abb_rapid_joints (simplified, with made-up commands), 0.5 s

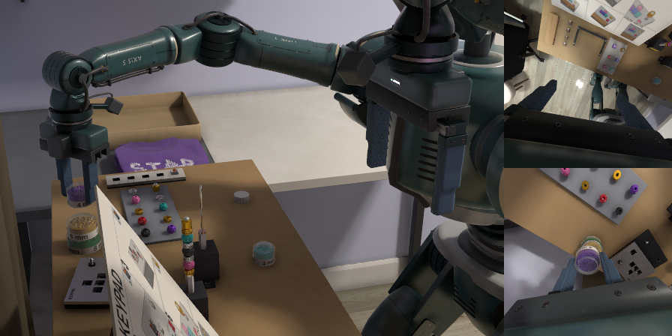R joints 106 30 -109 55 -73 88 -15, 606 -268 102, 1 0 -100, -62 79 -1, 42. L joints -17 128 51 99 132 -108 38, 351 301 329, 0 0 -100, 0 -100 0, 110. Torso joints 317. Base. Camera 763 872 654, -35 -84 -42, -92 39 0
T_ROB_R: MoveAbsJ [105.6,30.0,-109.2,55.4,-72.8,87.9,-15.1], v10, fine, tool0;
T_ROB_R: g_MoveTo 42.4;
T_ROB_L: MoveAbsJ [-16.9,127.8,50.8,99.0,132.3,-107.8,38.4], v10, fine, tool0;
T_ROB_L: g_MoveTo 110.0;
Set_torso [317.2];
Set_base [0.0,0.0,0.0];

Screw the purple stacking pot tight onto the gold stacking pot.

T_ROB_R: MoveAbsJ [104.3,28.8,-106.3,52.9,-74.6,89.9,-76.7], v30, fine, tool0;
T_ROB_R: g_MoveTo 33.6;
T_ROB_L: MoveAbsJ [-16.9,127.8,50.8,98.8,132.4,-107.9,38.4], v10, fine, tool0;
Set_torso [316.4];
